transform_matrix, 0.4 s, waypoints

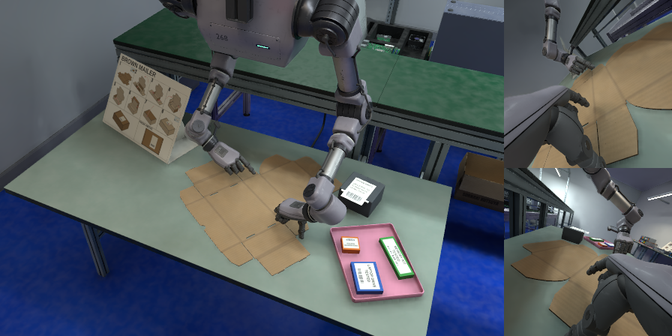R -34 -71 26, -26 32 -91, 29 92 24, 71, tips 18 -12 123, 26 104 124, 5 43 74, -11 40 66, -27 38 59. L 129 185 24, 2 -25 -97, 31 92 -23, 76, tips 16 17 121, 26 -104 124, 5 -43 74, -11 -40 67, -27 -38 59. Base. Camera 1083 508 1112, -69 -33 -65, -44 90 1
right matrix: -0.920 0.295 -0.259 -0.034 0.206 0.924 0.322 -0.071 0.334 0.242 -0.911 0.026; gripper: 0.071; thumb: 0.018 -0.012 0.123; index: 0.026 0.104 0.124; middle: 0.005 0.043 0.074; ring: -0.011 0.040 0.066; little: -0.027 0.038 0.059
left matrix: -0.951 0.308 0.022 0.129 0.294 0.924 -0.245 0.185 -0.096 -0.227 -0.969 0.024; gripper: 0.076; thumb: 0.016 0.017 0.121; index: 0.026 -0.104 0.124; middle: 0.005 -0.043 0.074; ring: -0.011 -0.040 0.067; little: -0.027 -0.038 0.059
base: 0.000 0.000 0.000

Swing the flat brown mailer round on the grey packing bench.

right matrix: -0.959 0.226 -0.171 0.007 0.165 0.936 0.310 -0.097 0.230 0.269 -0.935 0.024; gripper: 0.070; thumb: 0.008 -0.011 0.123; middle: 0.005 0.043 0.075; little: -0.027 0.037 0.060
left matrix: -0.968 0.250 0.005 0.130 0.241 0.938 -0.248 0.175 -0.066 -0.239 -0.969 0.023; gripper: 0.060; thumb: 0.015 0.010 0.124; middle: 0.005 -0.043 0.075; little: -0.027 -0.037 0.060
